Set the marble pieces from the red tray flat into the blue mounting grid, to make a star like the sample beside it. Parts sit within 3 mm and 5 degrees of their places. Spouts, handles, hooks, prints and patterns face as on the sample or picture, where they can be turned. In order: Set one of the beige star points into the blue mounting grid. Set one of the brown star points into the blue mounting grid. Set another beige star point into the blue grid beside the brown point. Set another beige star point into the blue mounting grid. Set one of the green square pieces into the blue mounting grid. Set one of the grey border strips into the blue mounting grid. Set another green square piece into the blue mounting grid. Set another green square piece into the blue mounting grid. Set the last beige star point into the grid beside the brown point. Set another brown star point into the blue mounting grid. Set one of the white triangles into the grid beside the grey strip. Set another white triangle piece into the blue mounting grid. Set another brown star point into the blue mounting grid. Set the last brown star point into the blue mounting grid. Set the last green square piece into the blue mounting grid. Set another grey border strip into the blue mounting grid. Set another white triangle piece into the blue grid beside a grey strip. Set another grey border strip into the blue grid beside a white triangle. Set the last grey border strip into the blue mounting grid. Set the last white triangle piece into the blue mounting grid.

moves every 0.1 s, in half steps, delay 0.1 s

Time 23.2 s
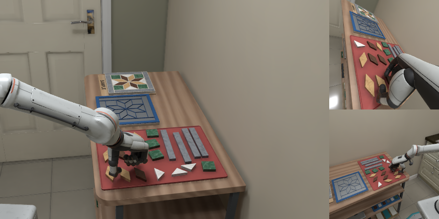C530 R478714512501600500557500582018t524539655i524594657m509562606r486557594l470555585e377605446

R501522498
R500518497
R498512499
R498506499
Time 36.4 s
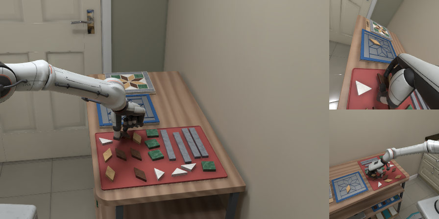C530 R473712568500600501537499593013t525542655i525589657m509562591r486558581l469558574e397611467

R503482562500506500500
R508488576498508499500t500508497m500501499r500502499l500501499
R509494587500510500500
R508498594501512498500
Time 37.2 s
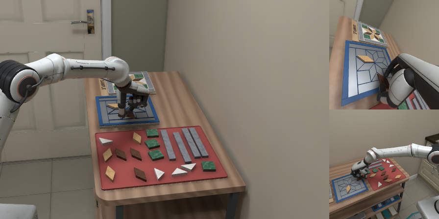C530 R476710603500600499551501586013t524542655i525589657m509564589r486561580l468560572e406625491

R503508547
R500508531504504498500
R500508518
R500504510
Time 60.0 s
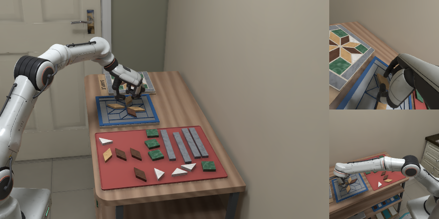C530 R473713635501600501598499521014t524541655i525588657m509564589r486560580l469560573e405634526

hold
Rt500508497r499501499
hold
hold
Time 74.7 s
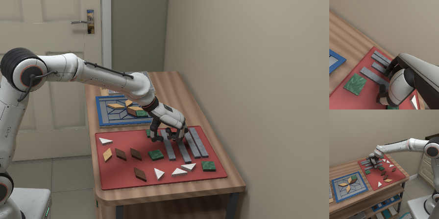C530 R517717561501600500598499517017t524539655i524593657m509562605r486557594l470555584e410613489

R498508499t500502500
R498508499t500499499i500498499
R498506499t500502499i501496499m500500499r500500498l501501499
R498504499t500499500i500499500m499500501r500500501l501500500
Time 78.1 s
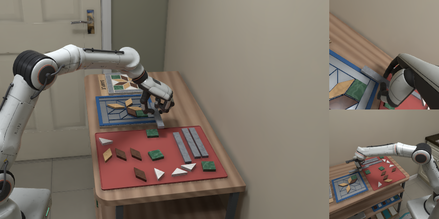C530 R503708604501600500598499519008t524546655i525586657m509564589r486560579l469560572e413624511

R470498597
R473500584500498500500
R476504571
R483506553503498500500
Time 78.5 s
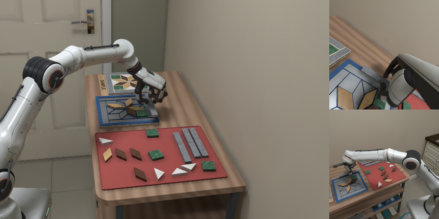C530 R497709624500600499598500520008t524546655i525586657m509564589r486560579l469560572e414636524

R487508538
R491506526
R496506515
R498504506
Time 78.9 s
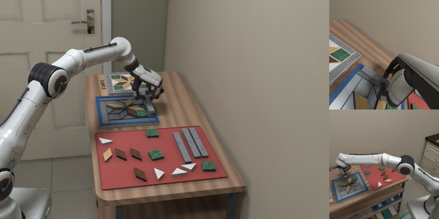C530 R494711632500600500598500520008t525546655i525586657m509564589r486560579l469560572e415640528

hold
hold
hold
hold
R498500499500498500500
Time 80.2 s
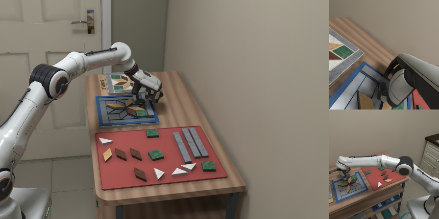C530 R494716633500600500598500522008t525546655i525586657m509564589r486560579l469560572e415642529

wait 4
Rt500504499i501496499
Rt501500500i500499500
R498498499t500499500i500501500
Rt500498500i500502500
Rt500497500i500504500
Rt500498500i500504500m500499505r500498503l500499502
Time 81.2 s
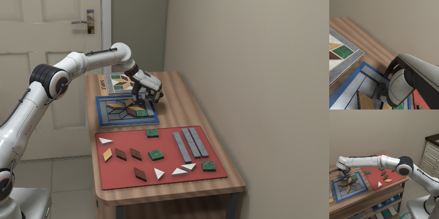C530 R494717633500600501598500522010t525544655i525587657m509564589r486560579l469560572e415642529

Rm500499508r500498509l501497507
Ri499501500m500499508l500498505
R497494497m499500509r500499505l501498508
R497488497m499500508r500500503l501499506
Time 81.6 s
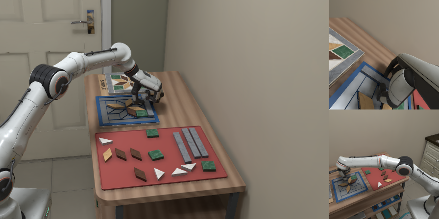C530 R494717633500600500598500522013t525543655i525590657m509563597r486558588l469557578e415642529

R499480494t500501500m500498506r500500503
R500476490m500500503r500500503
R501478480m500500502r500500503l500499502
R502480466r500500503
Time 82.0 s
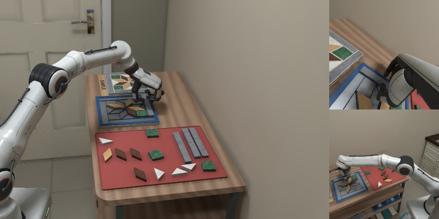C530 R494713632500600501598499522011t525543655i524590657m509561604r486557591l470556584e414639527

R505484447m500500502
R508486427500502500500
R508492411
R511496398500502500500
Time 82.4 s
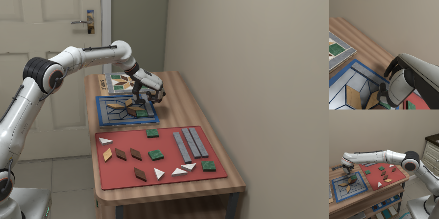C530 R496710621501600501598499521011t525543655i524590657m509561605r486557593l469555585e413631519

R511498392
R511498392499504502500
R510500400
R510506412
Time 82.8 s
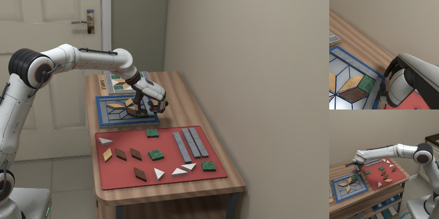C530 R499710596501600501598499520011t525543655i524590657m509561605r486557593l469555585e408617501

R507512428498502499500
R506514445
R504514464
R502514476
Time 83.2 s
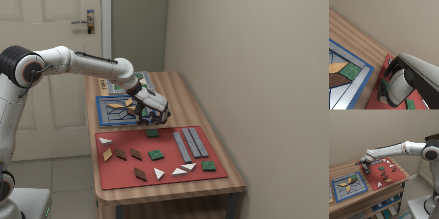C530 R501713582501600501598499519011t525543655i524590657m509561605r486557593l469555585e406614494

R499510486
R499504492
hold
hold
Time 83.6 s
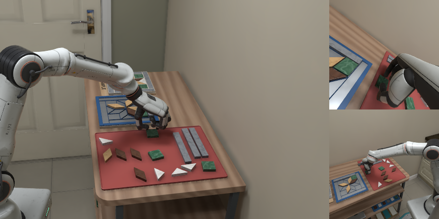C530 R501715579501600501598499519011t525543655i524590657m509561605r486557593l469555585e406614494

hold
R498500499t499494500i499505499
R498502499500502500500t499489500i499510499
R498502499t499490500
R498502499i499506500
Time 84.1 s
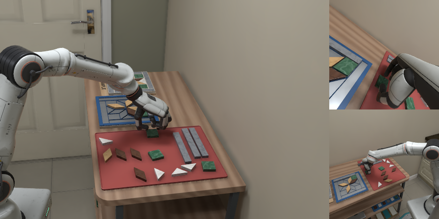C530 R501716579501600501598499518022t524536655i524597656m509562606r486557593l469555585e406614494

R500506497
R500510497
R498510499
R498508499
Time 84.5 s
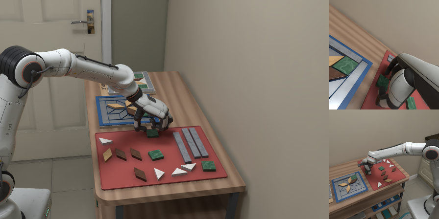C530 R501718579501600501598499518027t524533655i523601656m509562606r486557593l469555585e407614495

R497506497
R497504497
hold
hold
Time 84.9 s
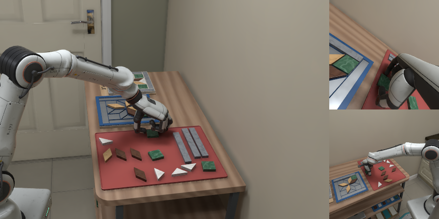C530 R501720579501600501598499518027t524533655i523601656m509562606r486557593l469555585e407614495

R500498497
hold
Rt500506500i500497500
Rt501508500i501495500
hold
R498498499t500500499i500499500
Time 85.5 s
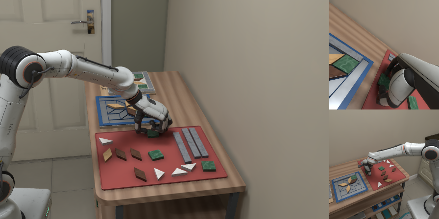C530 R501719579501600501598499518022t524537656i524599657m509562606r486557593l469555585e407614495

Rt500502498i500497498m500500498r500500499l501501498
Rt500503498i500496498m500500496r500500496l501501496
Rm500499495
Rt500504499m500500495r500500496l500500496
Rt501505499i501496499m500500495r500500496l500501497
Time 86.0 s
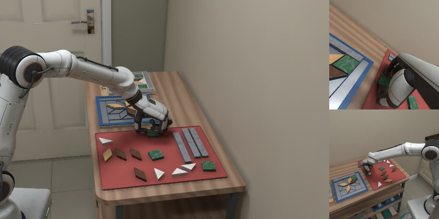C530 R501720579501600501598499518022t524536655i524598656m509561601r486557590l470556581e407614495

R498492499i501495499m500500496r500500496l501501497
R498484499t501506498i501494498m500500496r500501496l501501497
R494472501t500507498m500500496r500501496l500501497
R489462504i501493498m500500496r499501496l500501497
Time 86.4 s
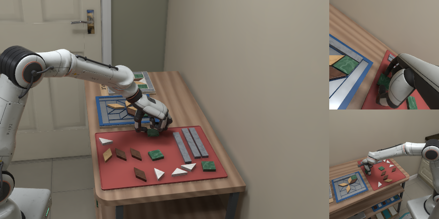C530 R501717579501600501598499518022t524537655i524598656m509562595r486558585l470557577e406614494

R480462512m500500496r499501496l500501497
R468468520
R452476530499498502500m500501497r500502498l500501498
R437484539
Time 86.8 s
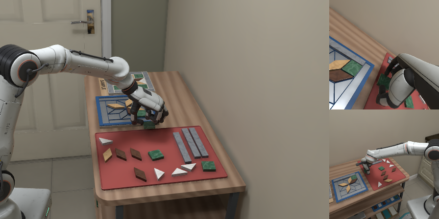C530 R494710584501600501598499518022t524537655i524598657m509562591r486559581l469559574e403613494

R425492544500498500500m500502498r500502498
R418498549500498500500
R417500551
R418500552499498502500
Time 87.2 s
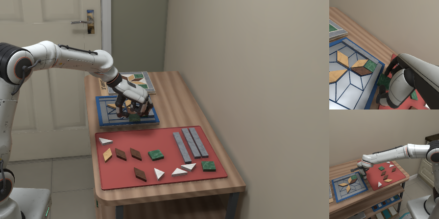C530 R476709595501600500598499519023t524537655i524598657m509564589r486561580l469559573e398612496

R429502545
R437506539502498501500
R454508527
R466508519502498501500
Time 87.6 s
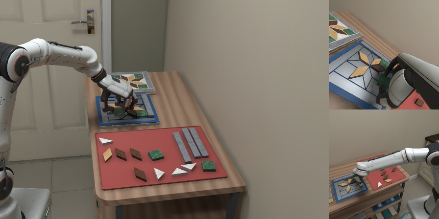C530 R462711604501600500598498520023t524537655i524598657m509564589r486561580l469559573e395613500

R479508513
R486508507
R493504502
hold
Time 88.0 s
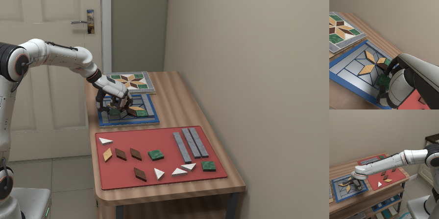C530 R459713606501600501598499521023t524537655i524598657m509564589r486561580l469559573e394614502

R498498499
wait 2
R500500497
R500504497
R500508497
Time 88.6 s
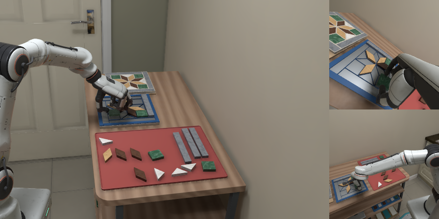C530 R459713606501600501598499521023t524537655i524598657m509564589r486561580l469559573e394614502

R500510497500502500500
R498510499
R498510499
R500506497
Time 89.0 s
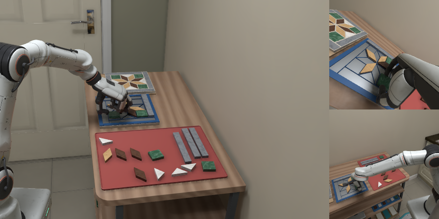C530 R459716606501600501598499520023t524537655i524598657m509564589r486561580l469559573e395615503

R500504497
hold
hold
hold
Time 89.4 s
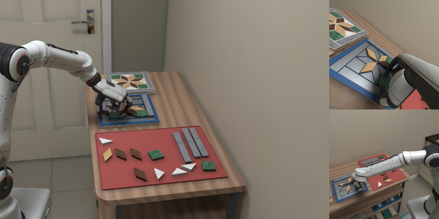C530 R459717606501600501598499520023t524537655i524598657m509564589r486561580l469559573e395615503

Rt500504499i500497499
Rt500499500i500499500
Ri500501500
Rt500498500i500502500
Rt500497500i500503500
Rt500497500i500503500m500500501r500500501l500500501
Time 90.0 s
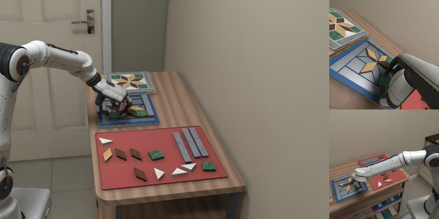C530 R459717606501600501598499520025t524535655i524599657m509564589r486561580l469559573e395615503

Ri500501500m500499507r500496504l500500504
Rm500497510r500497509l500499505
R501494498m500498511r500499506l501498505
R500488497m500500508r500500504l501499504
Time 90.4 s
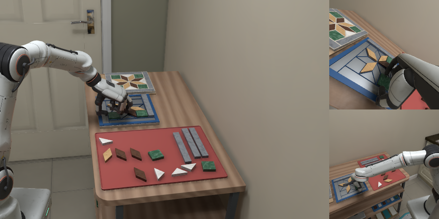C530 R459717606501600501598499520027t524533655i524601657m509562595r486557584l469559576e395615503

R501482496m500501506r500500503l502497505
R502478494
R510478485500498500500m500500502r500500503l501498504
R518480471500496500500m500500501r500500503
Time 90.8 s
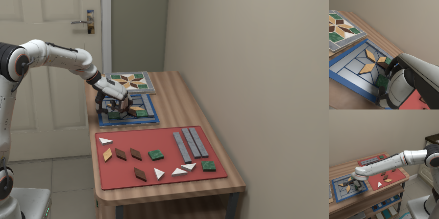C530 R459713605501600501598499520028t524533655i524601657m509562604r486557590l470555582e394613500

R530484454500496500500r500500503l500500502
R541490441500494500500r500500503
R552494427500492500500
R558496416500492500500
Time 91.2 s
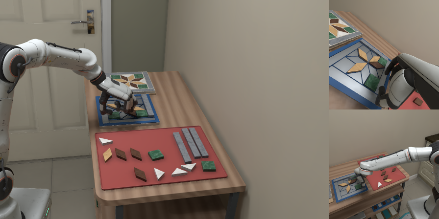C530 R467711595501600501597499525027t524533655i524601657m509562605r486557593l470555585e395610491

R559498412500492500500
R561498410500492500500
R564498410500492500500
R561498413500492500500
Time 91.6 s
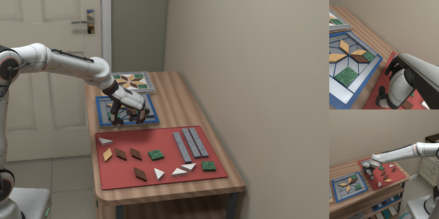C530 R481710575500600501595500531027t524533655i524601657m509562605r486557594l470555585e394607481

R561498413498492499500
R561498413498492499500
R558500416500492497500
R550506427500494497500
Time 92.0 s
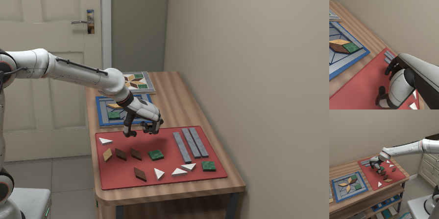C530 R495710556500600501593500538027t524533655i524601657m509562605r486557594l470555585e394607475

R539512439498496499500
R530514454500496500500
R521514468
R512514479498498499500
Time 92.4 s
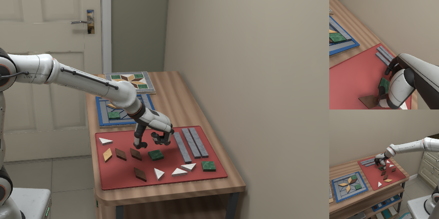C530 R503713545500600501591500541027t524533655i524601657m509562605r486557594l470555585e396607474

R505510488
R502504494
R501500496
hold
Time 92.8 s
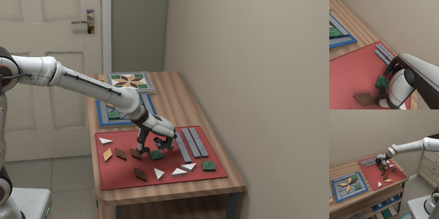C530 R505716542500600500591500542027t524533655i524601657m509562605r486557594l470555585e397607475

hold
hold
R498504499
R498512499
R498516499
